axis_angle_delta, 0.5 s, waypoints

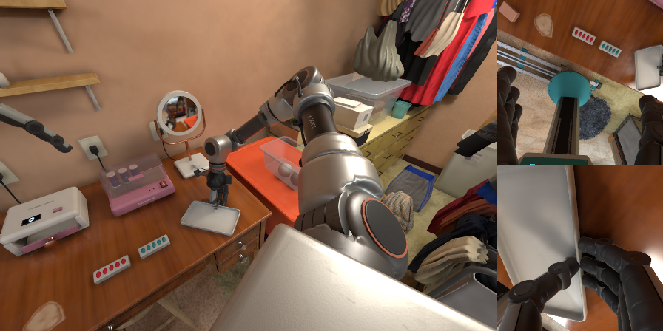R 479 -432 18, -9 26 -96, 29 -91 -28, 0, tips 0 -9 145, 23 6 146, 0 7 146, -23 7 146. L 547 -66 413, 0 0 -100, 0 -100 0, 126, tips 0 76 145, 23 -74 147, 0 -74 147, -23 -74 147. Base. Camera 97 -73 595, 43 -67 -61, -84 -54 0

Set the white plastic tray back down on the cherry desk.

right position: 0.0 0.0 0.2; rotation: 0.38 -0.59 -0.71 0.1; gripper: 0.2; thumb: 0.0 -0.3 0.0; index: 0.0 0.3 0.0; middle: 0.0 0.2 0.0; ring: 0.0 0.3 0.0
left position: 0.0 0.0 0.0
base: 0.0 0.0 0.0
